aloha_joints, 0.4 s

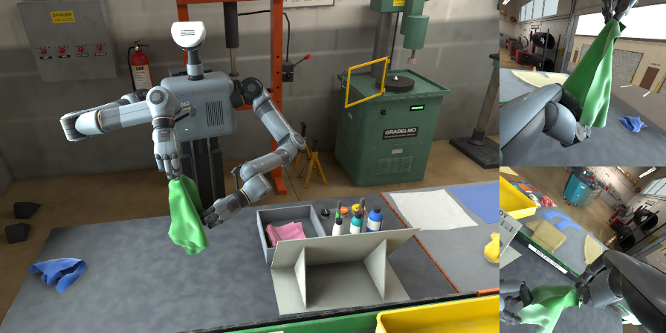R joints 69 71 -47 125 65 -93 75, 567 -171 1232, 1 1 -100, 98 -18 1, 0, tips 17 45 121, 24 56 125, 6 52 123, -14 42 57. L joints 37 32 -43 99 89 -38 17, 537 -109 1029, -37 -75 -54, -81 55 -20, 1, tips 17 -36 123, 24 -54 125, 6 -52 125, -13 -40 67. Torso joints 738. Base. Camera 1518 -219 1782, -83 24 -50, 30 95 -4
[0.639, 0.553, -0.758, 1.730, 1.557, -0.667, 0.298, 0.01, 0.017, -0.036, 0.123, 0.024, -0.054, 0.125, 0.006, -0.052, 0.125, -0.013, -0.040, 0.067, 1.203, 1.246, -0.819, 2.173, 1.127, -1.621, 1.301, 0.00, 0.017, 0.045, 0.121, 0.024, 0.056, 0.125, 0.006, 0.052, 0.123, -0.014, 0.042, 0.057, 0.738, 0.000, 0.000, 0.000]

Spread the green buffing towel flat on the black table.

[0.639, 0.553, -0.758, 1.730, 1.557, -0.667, 0.298, 0.00, 0.017, -0.043, 0.123, 0.023, -0.048, 0.124, 0.006, -0.048, 0.125, -0.013, -0.040, 0.067, 1.203, 1.246, -0.819, 2.173, 1.127, -1.622, 1.301, 0.00, 0.020, 0.063, 0.112, 0.023, 0.042, 0.119, 0.006, 0.043, 0.118, -0.013, 0.042, 0.057, 0.738, 0.000, 0.000, 0.000]
